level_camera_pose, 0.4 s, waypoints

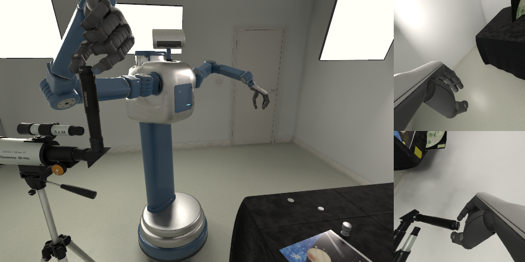R -235 8 471, -29 62 -72, 93 1 -37, 23, tips 21 36 177, 22 98 178, 9 62 105, -15 58 93, -31 55 84. L 536 377 1756, 0 100 0, -99 0 13, 40, tips 21 -36 177, 30 -97 178, 6 -97 178, -17 -98 173, -39 -101 155. Camera 765, 0 32 95, 100 1 0
R441502368471562428593501463023t500500500i500500500m500500500r500500500l500500500 L634594689500600500401500513040t500500500i500500500m500500500r500500500l500500500

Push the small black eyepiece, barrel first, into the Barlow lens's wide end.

R444498375471562428593501463029t500496500i500504500l500500499 Lm500501500l500501500
